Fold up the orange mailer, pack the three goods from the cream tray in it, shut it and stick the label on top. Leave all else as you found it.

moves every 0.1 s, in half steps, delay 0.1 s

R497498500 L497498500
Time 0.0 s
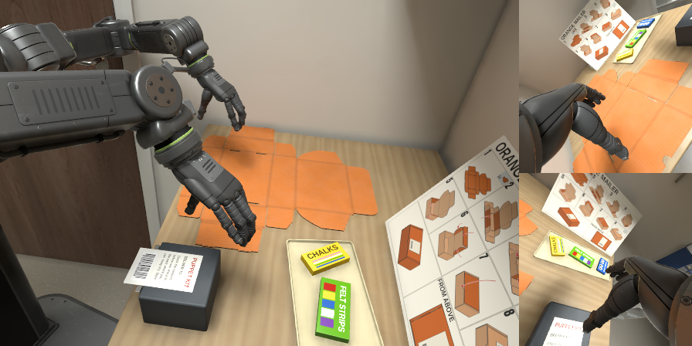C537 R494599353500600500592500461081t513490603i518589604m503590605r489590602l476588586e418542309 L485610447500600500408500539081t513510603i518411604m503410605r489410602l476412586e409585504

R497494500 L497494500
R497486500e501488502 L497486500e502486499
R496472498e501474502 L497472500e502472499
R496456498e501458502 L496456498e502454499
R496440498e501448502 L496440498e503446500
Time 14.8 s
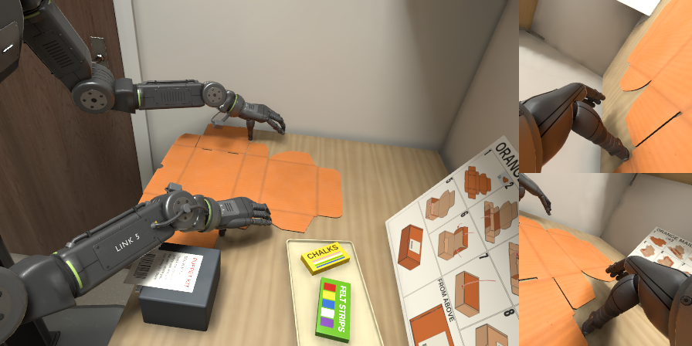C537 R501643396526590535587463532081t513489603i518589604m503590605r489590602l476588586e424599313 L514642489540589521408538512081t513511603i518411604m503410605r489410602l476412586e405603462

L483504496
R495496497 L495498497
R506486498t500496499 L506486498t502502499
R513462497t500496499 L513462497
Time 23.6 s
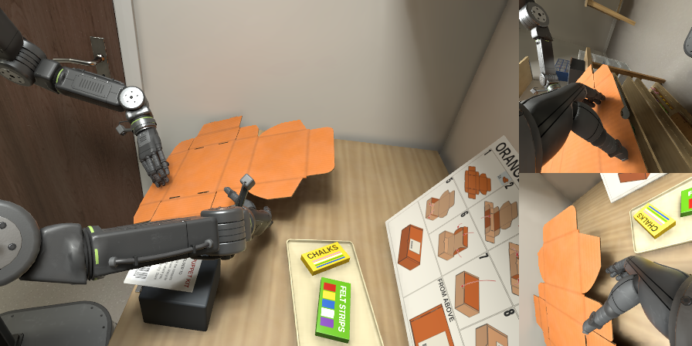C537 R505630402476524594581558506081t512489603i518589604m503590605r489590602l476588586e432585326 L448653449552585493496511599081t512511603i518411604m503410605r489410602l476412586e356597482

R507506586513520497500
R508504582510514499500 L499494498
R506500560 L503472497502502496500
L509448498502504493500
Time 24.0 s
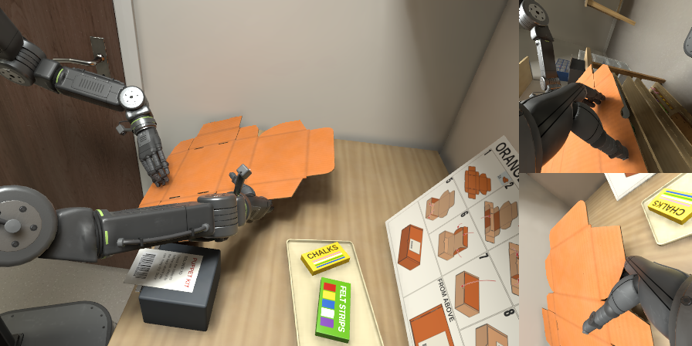C537 R507631415484518597582557503081t512489603i518589604m503590605r489590602l476588586e432587337 L448652449552585493496511599081t514510603i518411604m503410605r489410602l476412586e356597482

L521434490503506487500
L534438482502506483500t499500500
L551450473502506480500
L561462467499506477500
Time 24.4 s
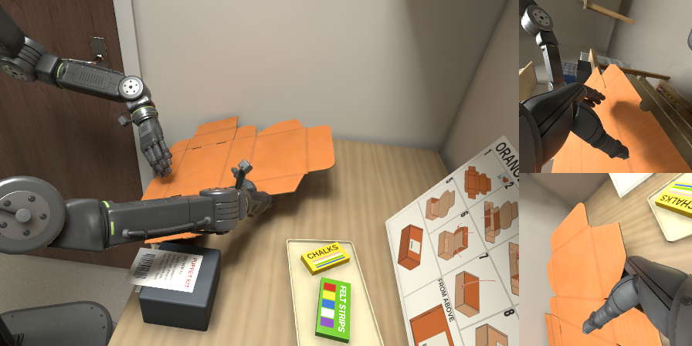C537 R507631417485518597582557502081t512489603i518589604m503590605r489590602l476588586e432587338 L453643447559581492500510600081t513510603i518411604m503410605r489410602l476412586e358596483

L569470464499504474500
L572476461499504474500
L569488455501506470500
L564502452503506469500
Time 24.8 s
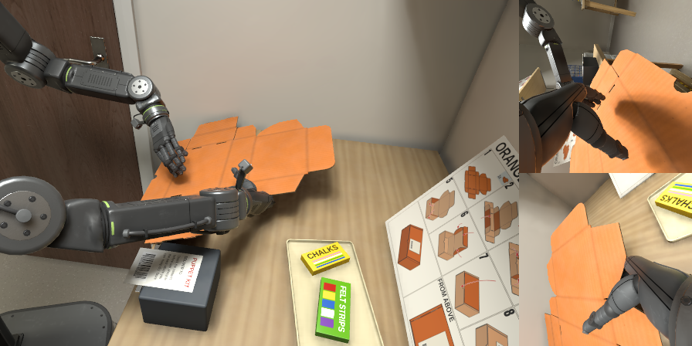C537 R507631417485518597582557502081t512489603i518589604m503590605r489590602l476588586e432587338 L465639441569572490504509599081t513510603i518411604m503410605r489410602l476412586e365598479

L552516456503506472500
L538524468503504479500
R497498500 L522532479503502487500
L509536489
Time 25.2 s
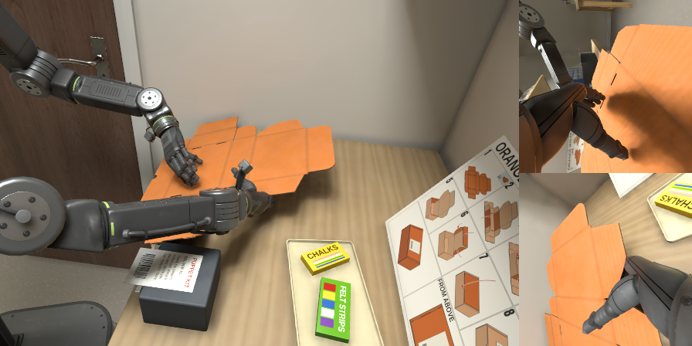C537 R507631417485518597582557502081t512489603i518589604m503590605r489590602l476588586e432587338 L473642436577563489508507599081t512510603i518411604m503410605r489410602l476412586e370600472

R497498500 L502540496
L499540498
L500532500t504499501
Lt507499501
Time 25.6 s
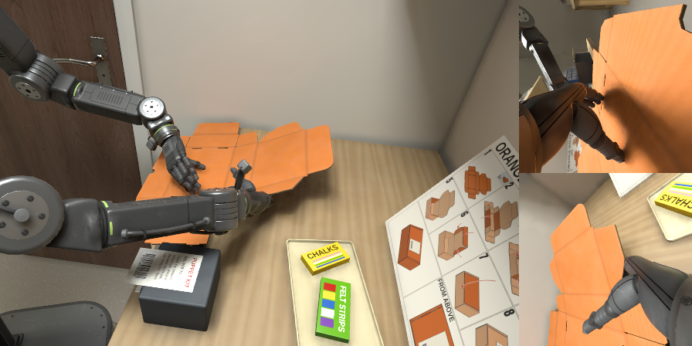C537 R507631417485517597582557503081t512489603i517590604m503590605r489590602l476588586e432587338 L473647435578561490508506599081t506511602i515411604m503410605r489410602l476412586e371601469

Lt510499501
L500512500t512499501
R500498500499500498500 Lt513499501
Lt514498501
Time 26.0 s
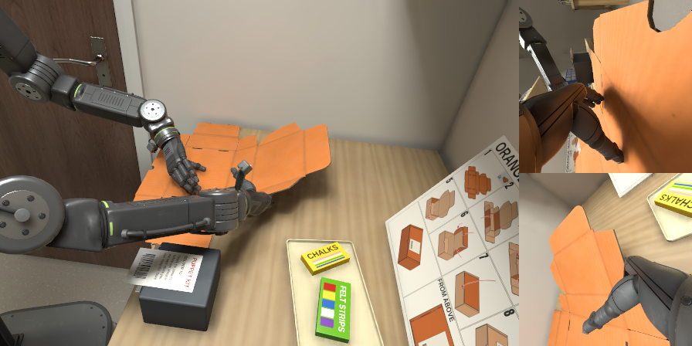C537 R507631417485517597582557502081t512489603i517590604m503590605r489590602l476588586e432587339 L473648435578561490508506599081t506511602i514410604m503410605r489410602l476412586e372601469

Lt515498501i504501501
Lt516498501i505501501
Lt516497501
Ri501499500 Lt516496501i505501501
Ri501499501 Lt517496501i506502501
Lt517496501i506502501
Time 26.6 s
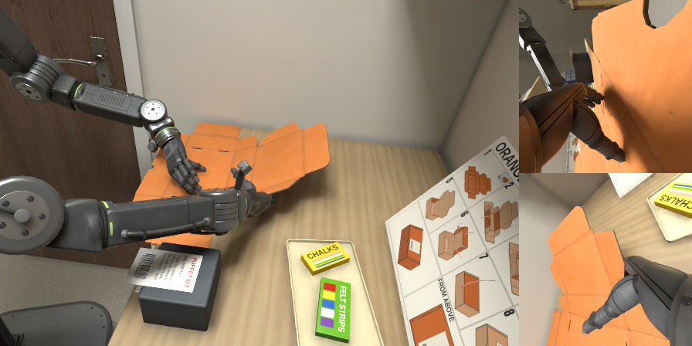C537 R507631416485517597582557502081t512489603i518589604m503590605r489590602l476588586e432587338 L473647435579561490508506599081t508511602i516410604m503410605r489410602l476412586e372601469

Lt517497500i506502501
Ri501498501 Li506502501
hold
Ri501500500 L494512499498500501500t515496501
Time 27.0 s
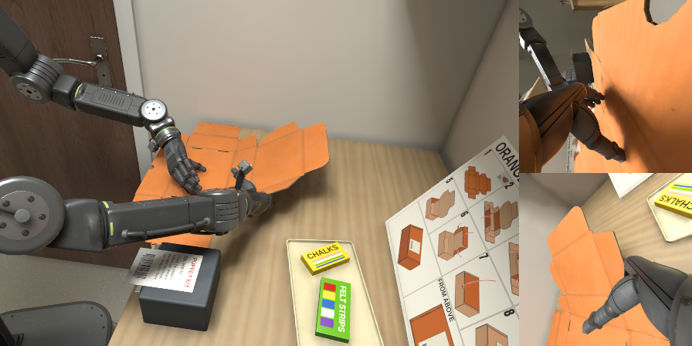C537 R507631416485518597582557502081t512489603i518588605m503590605r489590602l476588586e432587338 L474647435579561489509506599081t509511602i517410604m503410605r489410602l476412586e372601469

R497498503500498497500 Lt514496501
R490496506501488492500 Lt512496501i506503501
R479492512500476482500 Lt511496501
R469484513497470471500 Lt510496501
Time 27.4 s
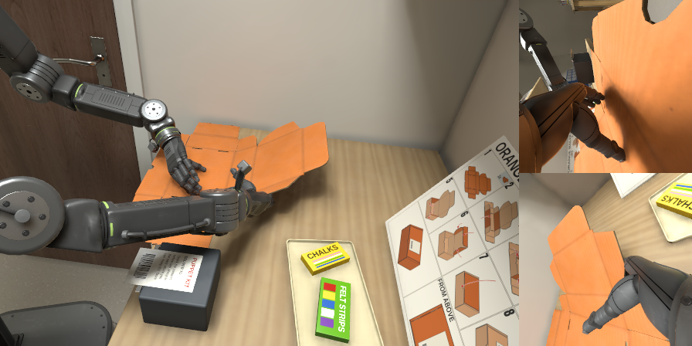C537 R506631417481518597584554506081t512489603i518589604m503590605r489590602l476588586e432587339 L473647435579561489509507599081t509511602i517410604m503410605r489410602l476412586e372601469

R462478511493468464500e495506478 Lt508496501
R458474506492470460500i500499500e490508464 Lt507495501i507503501
R453474503489470459500
R452476501488470458500i499499500 Lt507495502i507502501
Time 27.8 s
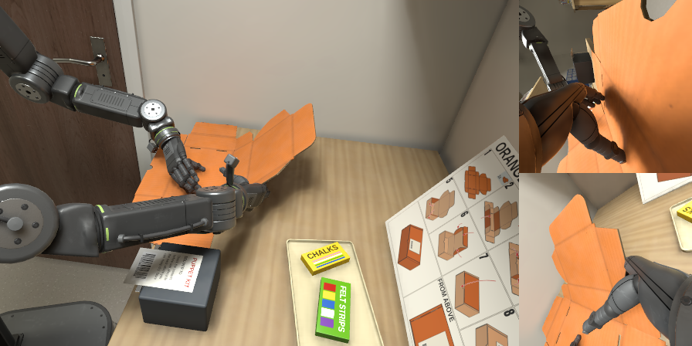C537 R500627417471527592591537518081t512489603i518589604m503590605r489590602l476588586e430588334 L473647435579561489508507599081t509512601i517411604m503410605r489410602l476412586e371602469

R449478501485470458500
R446480501485470458500
R446482501484470459500 Li508502501
R446488501479472463500
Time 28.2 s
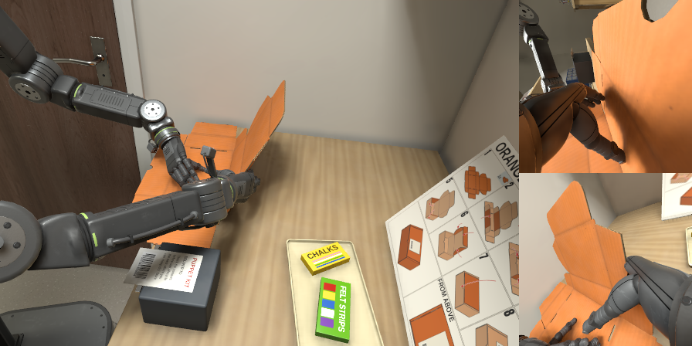C537 R492625417465541584594517530081t512489603i517588605m503590605r489590602l476588586e428589327 L473647435579561489508507599081t508512601i517412604m503410605r489410602l476412586e371602469

R449490501475472464500
R449494501472474466500
R450496500472474466500i501502499 Li508501501
R453500500470472468500
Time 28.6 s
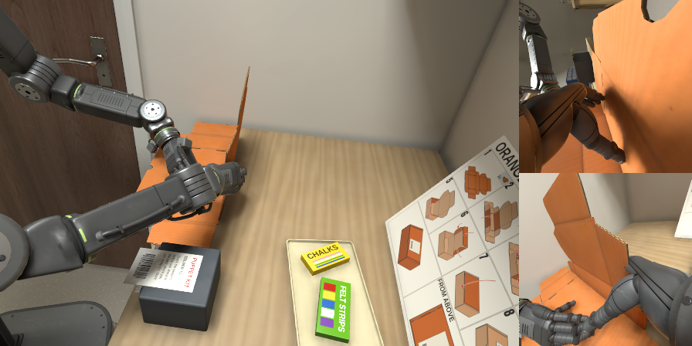C537 R484624416464559572591504542081t512489603i517588605m503590605r489590602l476588586e428588321 L473647435579561489508507599081t508512601i517412604m503410605r489410602l476412586e371602469

R456502500468470472500i501503499 Li509501500
R457506499468468474500 L497510500
R460508499468466477500
R462510498468466477500 Li509500500
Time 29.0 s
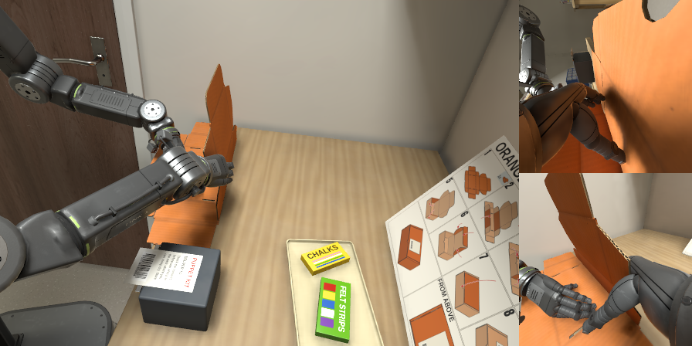C537 R478625416464576555583499556081t512489603i518592603m503590605r489590602l476588586e430585319 L473647435579561489508507599081t509512601i517412605m503410605r489410602l476412586e371602469

R467510499468466477500
R473512499469464476500i500497501
R480514501472464476500t501501500i500495501 L497512500
R484514503472462476500i500494502 Li509499500
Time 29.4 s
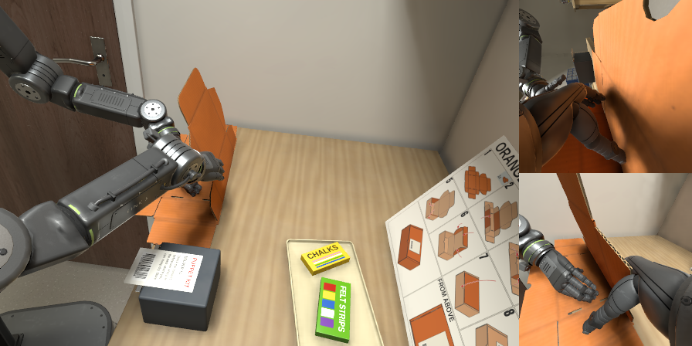C537 R474627414467587536571498570081t512489603i518592603m503590605r489590602l476588586e433582319 L473647435579561489508507599081t509512601i518412605m503410605r489410602l476412586e372602469

R488514502471462475500i500495502
R488518502471464472500i499496501
R492520499473464471500i499496501
R492522499476466468500
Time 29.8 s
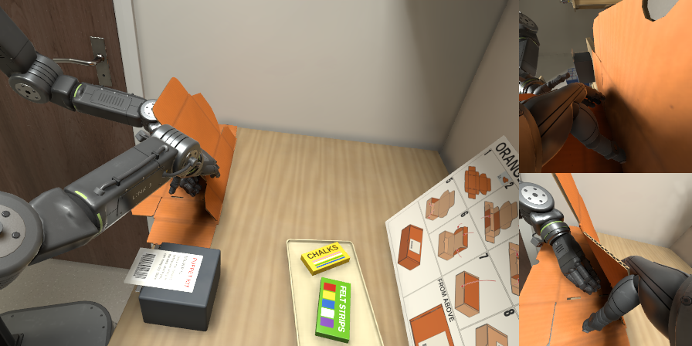C537 R472630414476595518556498583081t513490603i518589604m503590605r489590602l476588586e435580321 L473647435579561489508507599081t509512602i518411604m503410605r489410602l476412586e372602469

R494522499477468470500
R494518499484476477500
Ri500500499
Ri500502499 Li508500500
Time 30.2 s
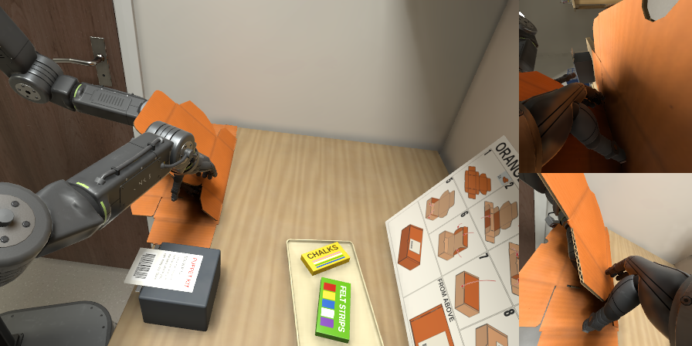C537 R472632413489599507543499590081t513490603i517586605m503590605r489590602l476588586e437579322 L473647435579561489508507599081t509511602i518411604m503410605r489410602l476412586e371602469

hold
Ri501503498
Ri501504498
Ri502504498
Ri502505498
hold
Ri502505497
Ri502505497
Ri502505497
hold
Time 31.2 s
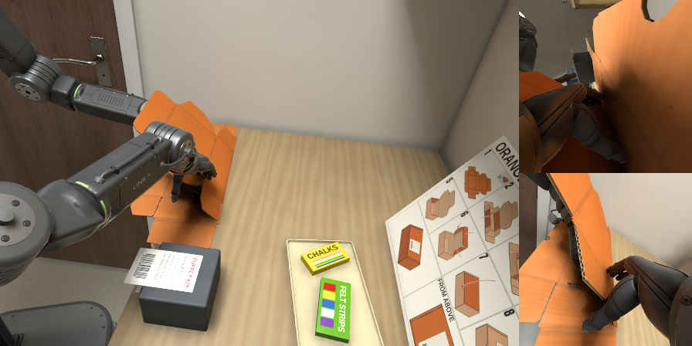C537 R472633413489599506543499590081t513490603i518591603m503590605r489590602l476588586e437579322 L473647435579560489508507599081t509511602i518411604m503410605r489410602l477412586e371602469

hold
Ri502504498
Ri502504498
Ri502504498
Li508501500
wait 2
Li508501500
Ri502503498
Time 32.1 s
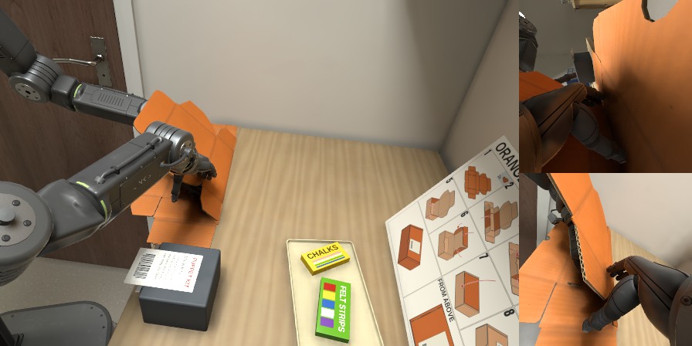C537 R472633413489599506543499590081t513490603i518591603m503590605r489590602l476588586e437579322 L473647435579561489508507599081t509512602i518410603m503410605r489410602l477412586e371602469

Ri502503498 Li508502500
Li507504501
Ri502503498 Li507505501
Ri502503498 Li507507502
Ri502503498 Li507509503
Ri502503498 Li506510503
Ri502502498 Li506512504
Li506513503
Li506514503
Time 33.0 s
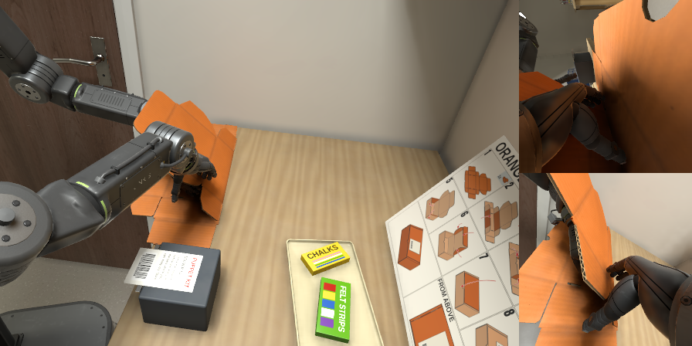C537 R472633413489599506543499590081t513490603i518591603m503590605r489590602l476588586e437579322 L473647435579561489508508599081t509512601i518412604m503410605r489410602l477412586e372602469

Li506513503
hold
hold
hold
Ri501502498
hold
hold
hold
hold
hold
hold
Ri502502499
hold
hold
hold
hold
hold
hold
Ri501502499
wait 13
Li505512503
hold
Ri502501499
Ri502501499
hold
Ri502502499
hold
hold
hold
hold
hold
hold
hold
hold
hold
hold
hold
Li506512503
hold
hold
R501496502503508510500i501502498 Li506512502
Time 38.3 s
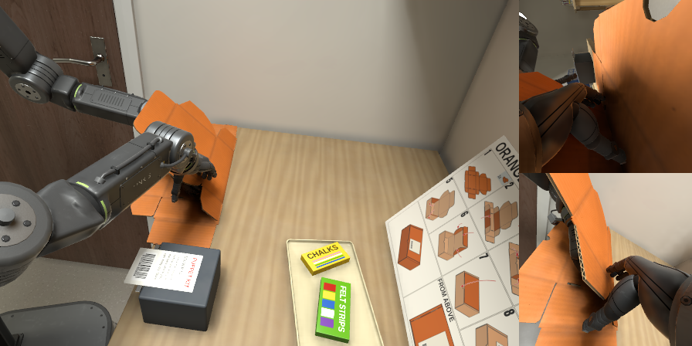C537 R472633413489599506543499590081t513490603i518591603m503590605r489590602l476588586e437579322 L473647435579561488509508599081t509512601i518413605m503410605r489410602l477412586e372602469

R504490502511518519500
R505484503516526528500 Li506511502
R507480502518530531500 Li506512503
R507482502521532532500 Li506513503
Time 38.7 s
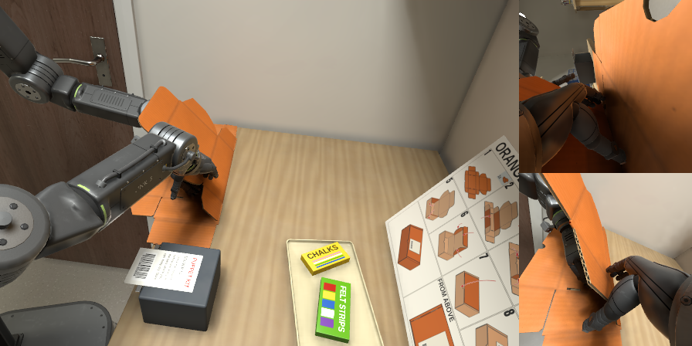C537 R472631413478596514553499585081t513490603i518590604m503590605r489590602l476588586e436580322 L473647435579561488509508599081t509512601i518413605m503410605r489410602l476412586e372602469

R508484501522534529500e490506488
R510486502523534528500
R510486502525536526500i500501499
R513488503526536525500t499499500i499500500
